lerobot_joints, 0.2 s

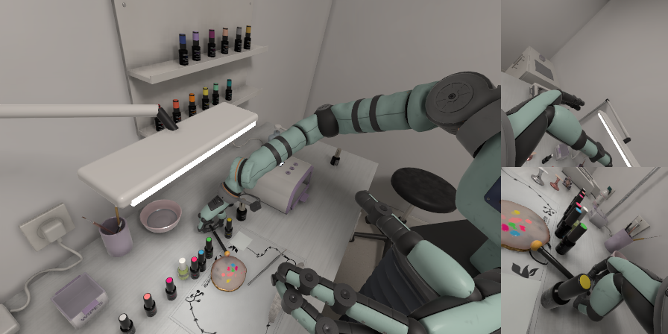R joints 30 58 -43 84 62 -43 30, 518 -350 3, -2 -1 -100, 97 23 -2, 0, tips 14 31 90, 16 46 91, 5 37 54. L joints 38 13 -26 137 20 -87 151, 467 15 442, 52 -85 8, -85 -51 12, 81, tips 13 10 103, 18 -89 104, 3 -89 105. Torso joints 268. Camera 568 114 588, -23 -77 -60, -97 22 10
{"right_j1.pos": 29.6, "right_j2.pos": 57.6, "right_j3.pos": -43.1, "right_j4.pos": 83.6, "right_j5.pos": 61.6, "right_j6.pos": -42.8, "right_j7.pos": 29.6, "right_grip.pos": 0, "right_thumb_x.pos": 14.4, "right_thumb_y.pos": 30.6, "right_thumb_z.pos": 89.6, "right_index_x.pos": 16.3, "right_index_y.pos": 46.4, "right_index_z.pos": 90.8, "right_middle_x.pos": 5.3, "right_middle_y.pos": 36.7, "right_middle_z.pos": 54.3, "left_j1.pos": 37.5, "left_j2.pos": 13.4, "left_j3.pos": -25.8, "left_j4.pos": 137.2, "left_j5.pos": 19.8, "left_j6.pos": -86.9, "left_j7.pos": 151.1, "left_grip.pos": 100, "left_thumb_x.pos": 12.7, "left_thumb_y.pos": 10.3, "left_thumb_z.pos": 103.3, "left_index_x.pos": 17.8, "left_index_y.pos": -89.0, "left_index_z.pos": 104.3, "left_middle_x.pos": 3.4, "left_middle_y.pos": -89.5, "left_middle_z.pos": 105.3, "t1.pos": 268.0}

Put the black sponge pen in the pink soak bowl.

{"right_j1.pos": 29.9, "right_j2.pos": 60.1, "right_j3.pos": -42.2, "right_j4.pos": 87.5, "right_j5.pos": 63.1, "right_j6.pos": -45.6, "right_j7.pos": 32.0, "right_grip.pos": 0, "right_thumb_x.pos": 15.7, "right_thumb_y.pos": 36.2, "right_thumb_z.pos": 87.5, "right_index_x.pos": 16.9, "right_index_y.pos": 41.3, "right_index_z.pos": 88.2, "right_middle_x.pos": 5.2, "right_middle_y.pos": 37.4, "right_middle_z.pos": 53.1, "left_j1.pos": 37.5, "left_j2.pos": 13.4, "left_j3.pos": -25.8, "left_j4.pos": 137.3, "left_j5.pos": 19.8, "left_j6.pos": -86.9, "left_j7.pos": 151.1, "left_grip.pos": 100, "left_thumb_x.pos": 12.7, "left_thumb_y.pos": 10.2, "left_thumb_z.pos": 103.3, "left_index_x.pos": 17.8, "left_index_y.pos": -89.0, "left_index_z.pos": 104.3, "left_middle_x.pos": 3.4, "left_middle_y.pos": -89.4, "left_middle_z.pos": 105.3, "t1.pos": 268.0}
